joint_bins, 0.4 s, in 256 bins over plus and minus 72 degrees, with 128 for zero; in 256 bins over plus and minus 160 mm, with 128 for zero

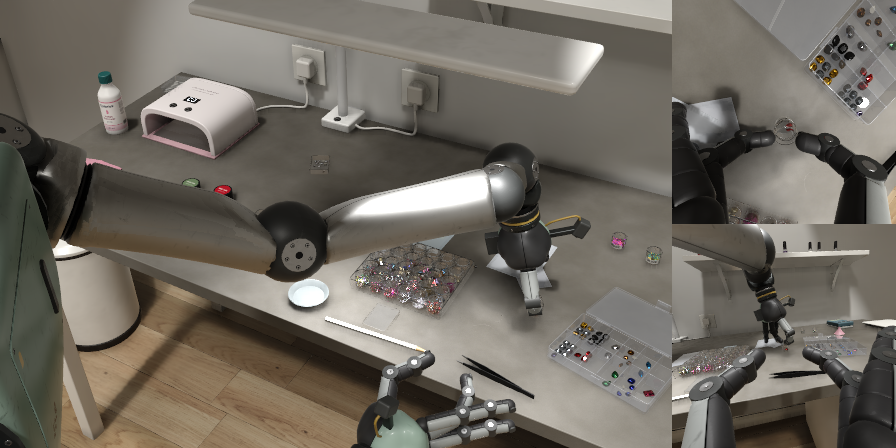R joints 26 20 -83 93 46 -2 119, 554 112 91, 81 56 18, 58 -82 -1, 40, tips 0 -30 145, 23 99 133, 0 28 146, -23 99 133. L joints 59 -4 16 38 47 -82 15, 762 269 24, 20 -15 -97, -38 -92 7, 19, tips 0 21 129, 23 -99 132, 0 -16 131, -23 -98 133. Torso joints 654. Camera 283 -529 860, 17 78 -60, 97 -24 -4

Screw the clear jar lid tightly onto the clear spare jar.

128 128 128 128 128 128 128 82 128 128 128 128 128 128 128 128 128 128 128 128 137 129 123 109 127 133 143 33 128 128 128 128 127 127 128 128 128 128 128 128 128
